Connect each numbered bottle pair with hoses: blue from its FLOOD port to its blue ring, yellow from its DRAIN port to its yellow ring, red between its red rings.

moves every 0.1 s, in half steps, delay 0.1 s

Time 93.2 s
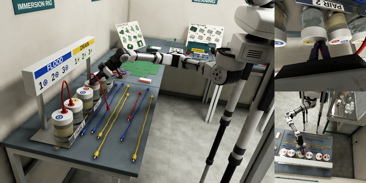C528 R445627506430570487522505403013e569599549

R510496501
R520488502
R540476495496504498500e528490517
R561472485494508497500e535486520
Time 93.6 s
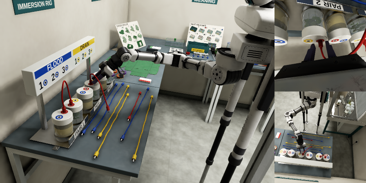C528 R447625507429570488522505403034e570599550

R580480464489514493500e539494520
R592496443487518491500e534506514
R596522424483522490500e525524505
R591544415481526488500e510534497
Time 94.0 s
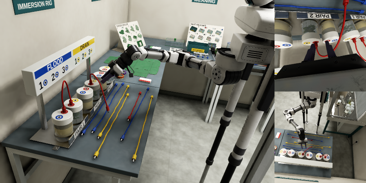C528 R463621500431572489513498401034e578598554

R571560417480528486500
R546568428480526486500
R516568450482524488500
R494562468485522490500
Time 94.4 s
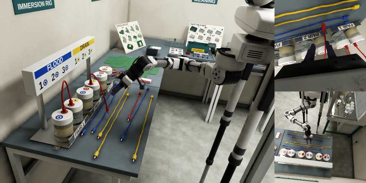C528 R478632484435576492493484402034e578606552

R484548484489518493500
R483532494493512495500
R490514499e494502497
hold
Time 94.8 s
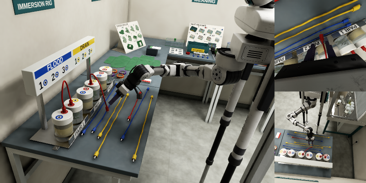C528 R476642479438579494479477405034e573614547

R500500500
hold
hold
hold
hold
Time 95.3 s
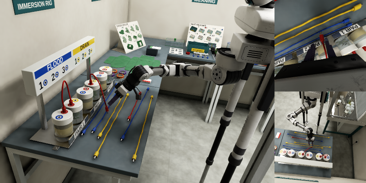C528 R475643479439579494479476405034e573613547

R497510492500500502500
R494520485498500504500
R488528485
R485530490
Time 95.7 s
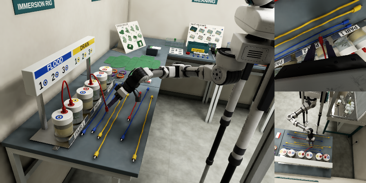C528 R474645477437578494479475405034e572615546

R485524494500500502500
R487516495
R494508499
hold
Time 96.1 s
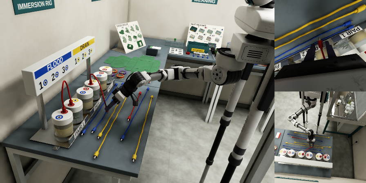C528 R471650476437577494479475405034e571618544

R500500500
hold
R500500500500500500466
hold
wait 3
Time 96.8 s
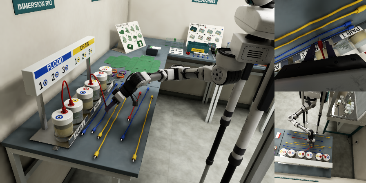C528 R471650476437577494479475405030e571619544

hold
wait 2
R500498500
R498490500
R496478502e493482505
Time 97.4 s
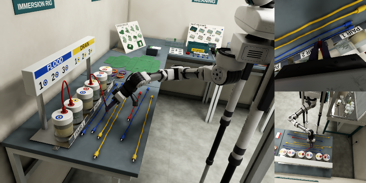C528 R471650476437577494479475405013e571619544

R489456505504500504500e485468506
R479434512511502509500e478460505
R468414518516502514500e472450501
R454402523520502518500e468442500
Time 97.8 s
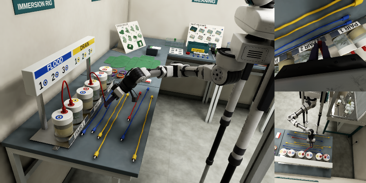C528 R469641477435576497479478405013e568613545

R437404533525504521500e466436498
R426416539525504521500
R420442541522504520500
R424470539520504516500
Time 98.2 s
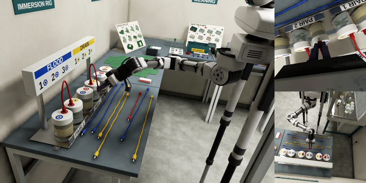C528 R457622484425565510480491403013e561600544

R435494530513502511500e478492484
R450508522507500505500e485492490
R469512512504500504500e491500493
R483512506
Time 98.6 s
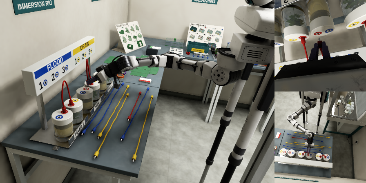C528 R443619490420558517478499402013e556598541

R492508501
hold
hold
hold
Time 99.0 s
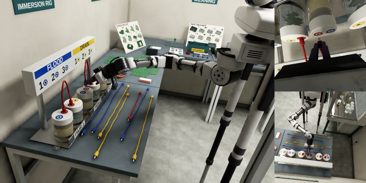C528 R441621491420557518478500402013e555598540

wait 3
R502504500498500498500
R504510500
R504514500
R502514500
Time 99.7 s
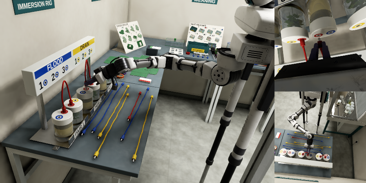C528 R441622491420558517478499402013e556599540

R500516500
R500520500
R500526500500500496500
R498536500497500492500
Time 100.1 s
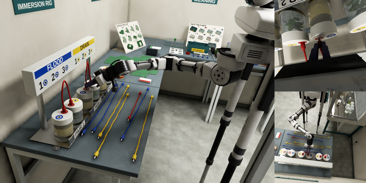C528 R441624491420557517478499402013e556601540

R498546500497500488500e495506495
R498552500496500486500e495504495
R496560500498500484500
R496566500
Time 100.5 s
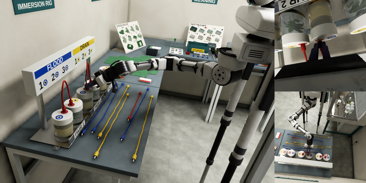C528 R441626491420558517479499402013e556602540

R498558500498500484500
R498554500496502484500
R498540498497502488500
R500522498497502494500
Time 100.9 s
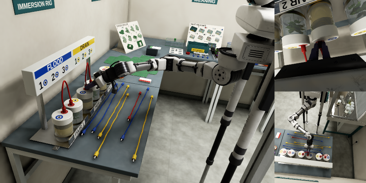C528 R441627491421558517479500402012e556602539

R500508498498500496500
R500496498498500500500e500494502
R502494498
hold
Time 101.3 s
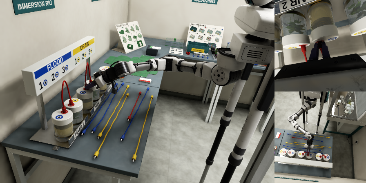C528 R441627491421558517478500402012e556602540

hold
R502494498500500502510
R502496498
hold
hold
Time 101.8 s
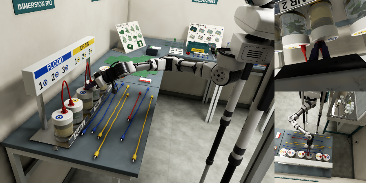C528 R441627491421558518478500402012e556602540

R508490497
R518490498
R536486498505498495500
R554482496513494488500e514468518
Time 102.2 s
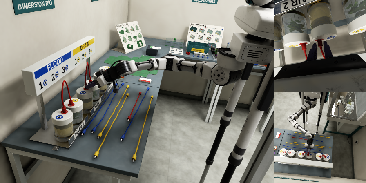C528 R444625490420558517479500402022e557601540

R574480495524490481500e517448524
R592484497533486472500e514434520
R605490502542480461500e514424516
R613496503549476452500e512414513
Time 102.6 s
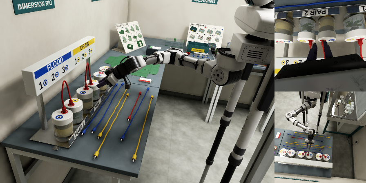C528 R461621490428566523489521403022e560592545

R616504509550472448500e511416507
R612510515550468444500e513426505
R602516530545466440500e517434504
R590526546541464439500
